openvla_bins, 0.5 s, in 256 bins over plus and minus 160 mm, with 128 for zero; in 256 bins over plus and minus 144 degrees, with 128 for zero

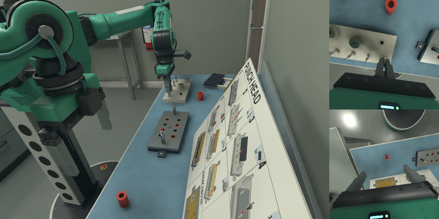R -140 65 383, 12 83 54, 25 -55 79, 110. L 17 -89 877, 12 83 54, -26 55 -79, 6. Base. Camera 454, -13 -83 -54

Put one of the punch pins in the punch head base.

128 128 128 128 128 128 255 126 126 53 128 128 128 1 128 128 128
